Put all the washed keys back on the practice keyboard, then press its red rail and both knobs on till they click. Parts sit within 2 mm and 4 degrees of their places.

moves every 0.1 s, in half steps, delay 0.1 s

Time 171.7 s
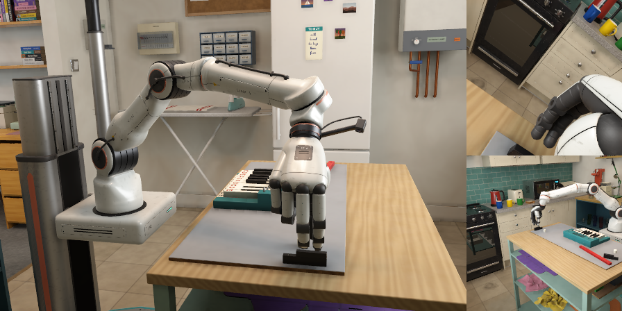C513 R539591456500600500476500403024t522544677i534589678m509589678r486557594l470555584e460518551

R497528504499502498500
R497532504
R497524504500500500500t500503500i500496500m500498500
R498514501t500505500i500494500m500495500
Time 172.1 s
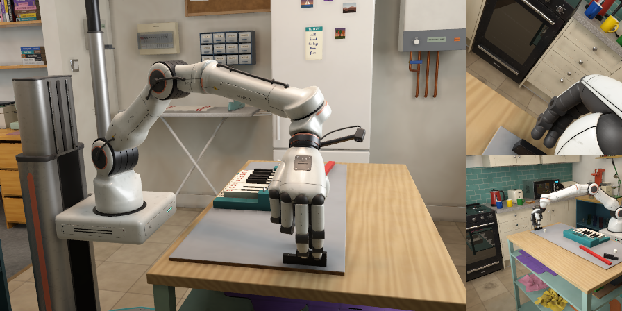C513 R539598456500600500476500403023t522544677i534588678m509589678r486557594l470555584e460519551

R498506501t500505500
Rt500505500i499494500m500495500
Rt499505500i499494500m500495500
Rt499505500i500494500m500495500
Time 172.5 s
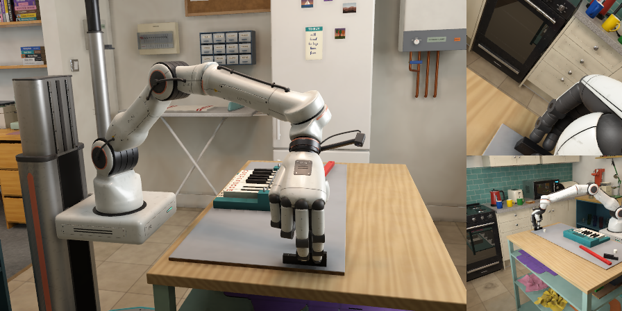C513 R539599456500600500476500403010t522550677i534581679m509582678r486557594l470555584e460519551

Rt499500500i500498500m500495500
Rt500503499i500497499m500499500
Rt501508497i499496498m500499498r500500498l500500499
Rt501512496i499495498m500498498r500500496l501500496
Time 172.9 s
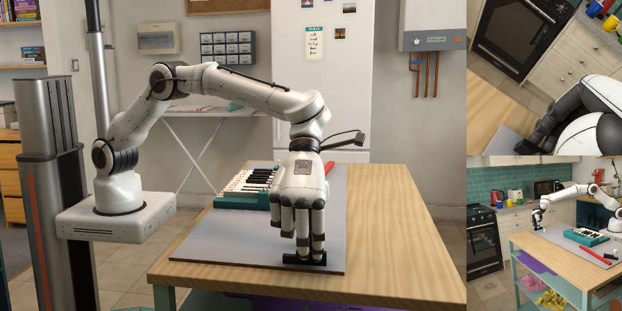C513 R539599456500600500476500403008t521550677i534579678m509581678r486557593l470555584e460519551

R498496501t501512497i499495498m500496498
R498478501i499494498r500500496l501501496
R497456504500498500500r500500496l501501496
R495430516500488500500m499495498r499500496
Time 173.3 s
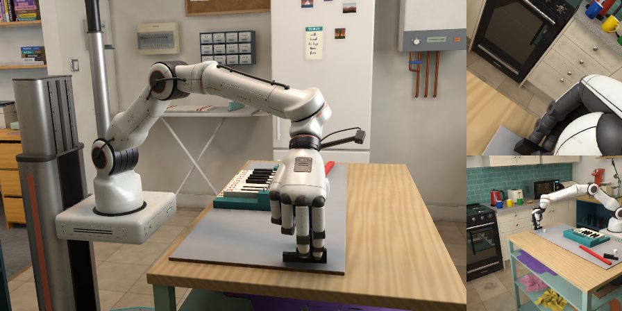C513 R539595457500600500476500403007t521552677i534579678m509581678r486557588l470556579e460518551

R493416532500474500500t502510497r499501496l500501497
R486426549500456500500r500501496l500501497
R483452564500444500500
R481472573502438499500r500501496l500501497
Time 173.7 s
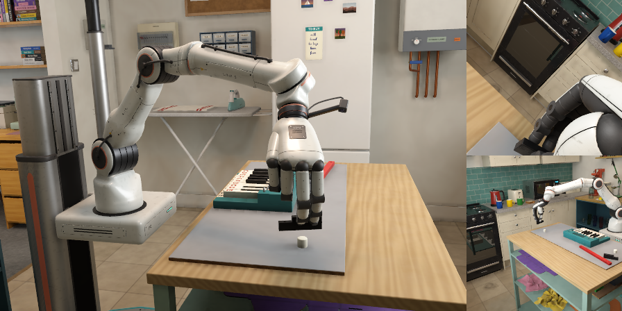C513 R536580467499600500507500400007t521552677i534579678m509581678r486557583l470557575e447504560

R481486573502436499500
R479496573502436499500
R479498573502436499500i498494498r499502499l500501499
R481498568503440498500
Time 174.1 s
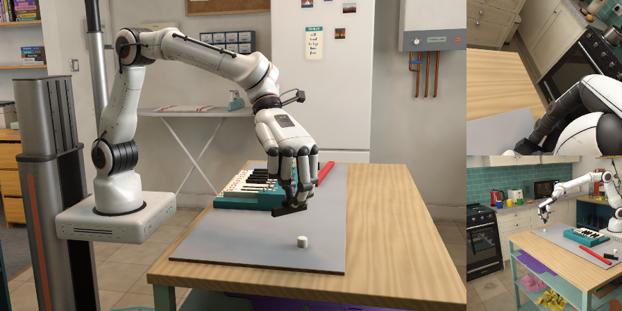C513 R533579483499600499554500416007t521552677i534579678m509581678r486558581l469559573e432494571

R482498563503444498500
R483498560503446498500r500502499
R483498560503448498500
R483498560503448498500
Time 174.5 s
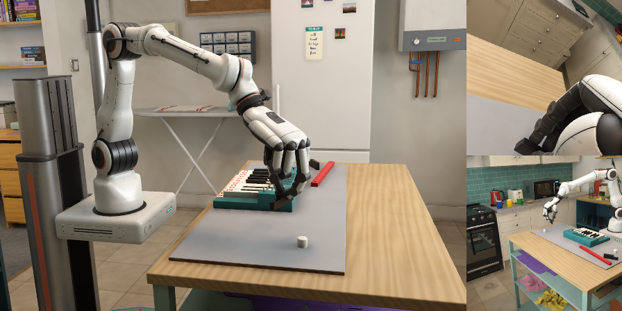C513 R529579496499600499584500445007t521552677i534579678m508581678r486561580l469559572e423491576

R484500562503446498500
R484500562504446500500
R482500565504442500500
R481500573504436500500
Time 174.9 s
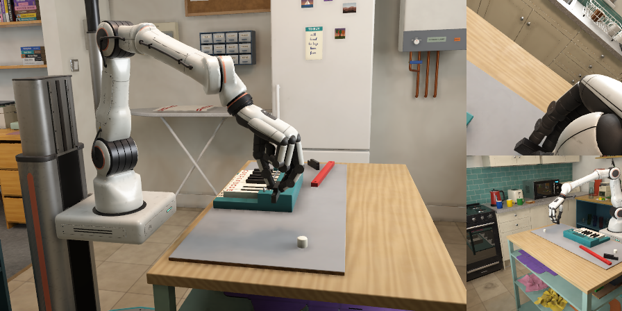C513 R525579510500600498599500485007t521552677i534579678m508581678r486561580l469559572e419490579

R481498573504436500500
R481500573505436502500
R481500573505436502500
R482502574504434503500
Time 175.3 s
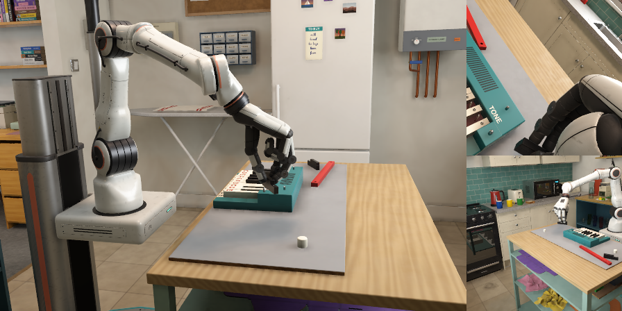C513 R521578526501600498594500533007t521552677i534579678m508581678r486561580l469559572e419490579

R482502574504434503500
R482500574505434502500
R482500574505434502500
R482502574505436504500
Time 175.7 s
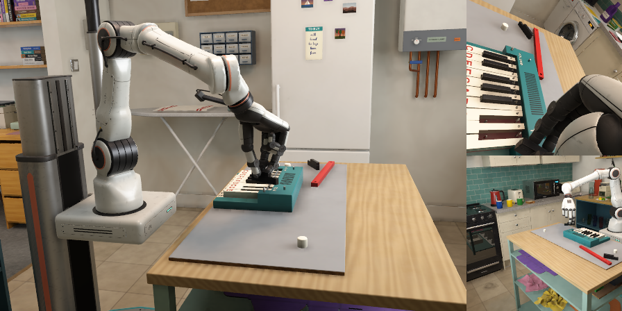C513 R518578542502600498567500575007t521552677i534579678m508581678r486561580l469559572e421490578

R482510574503436505500
R482516570505438504500
R488524552505454504500
R493530529504474503500
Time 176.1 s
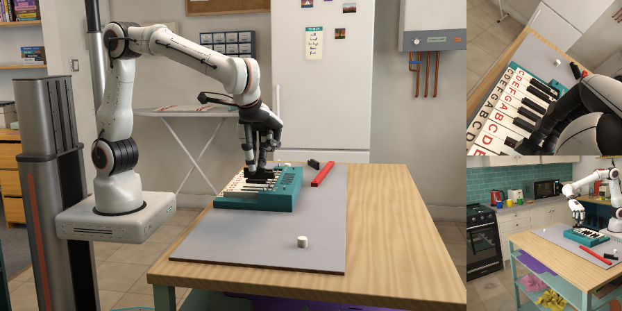C513 R514582556502600498529501596007t521552677i534579678m508581678r486561580l469559572e426491578

R496522514504488503500
hold
hold
R497500499
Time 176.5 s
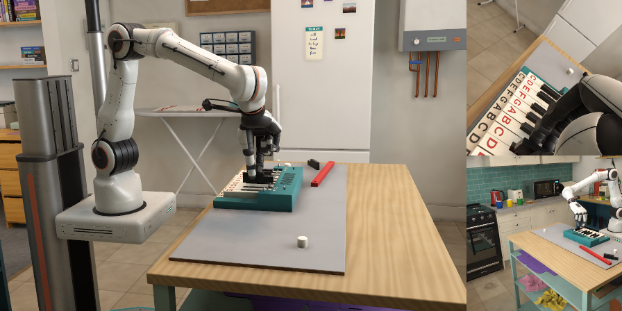C513 R514585558501600500524500597007t521552677i534579678m508581678r486561580l469559572e428492577

hold
R497500499
R496500497
hold
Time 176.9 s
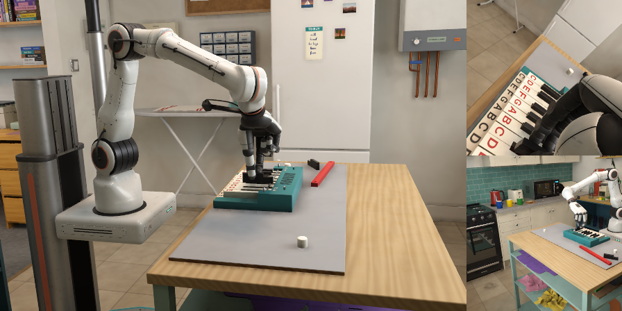C513 R514585558501600500524500597007t521552677i534579678m508581678r486561580l469559572e428492577

hold
R500500504503506501500
R499504507505510502500
R498512505503508501500
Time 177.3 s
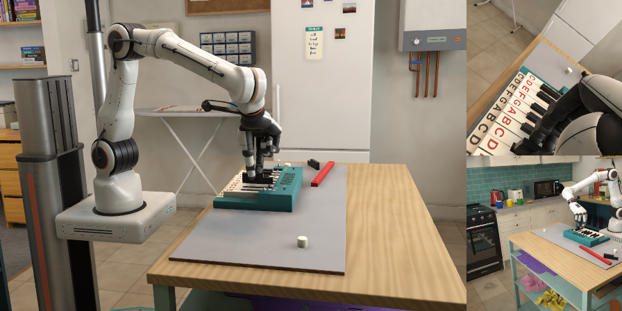C513 R514586559500600502528498596007t521552677i534579678m508581678r486561580l469559572e428492577

R498516501
R498518501
R498520501
R498518501
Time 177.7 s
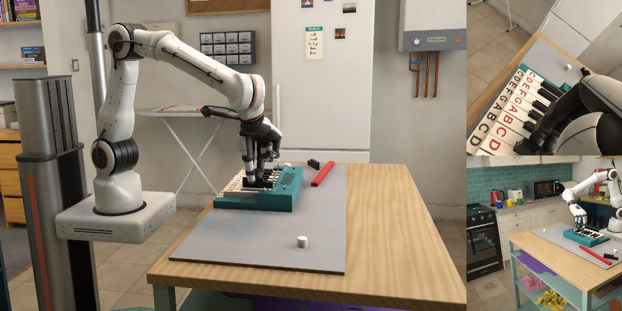C513 R514590559500600502529498596007t521552677i534579678m508581678r486561580l469559572e429492576

R498516501t501507498i499495498m500496498
R497510499t500503499i500498499m500499499
Rt500499500i500501500m500501500
Ri500501500m500501500
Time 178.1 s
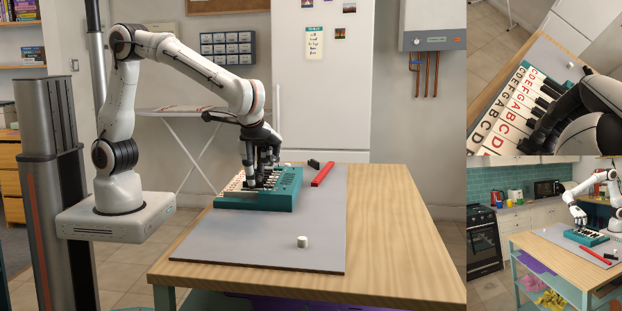C513 R514592559500600502529498596008t521552677i534580678m509582678r486561580l469559572e429492576

Rt500497500i500502500m500502500
Rt500497500i500502500m500502500
Rt500494500i500504500m500504500
Rt500494501
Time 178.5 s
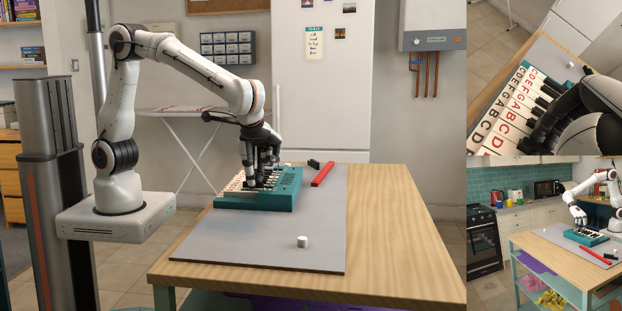C513 R514592559500600502529498596012t521550676i534583679m509585678r486561580l469559572e429492576

Rt500493501m500501500
Rr500500501l500500501
Rt501500500
Rt500502500
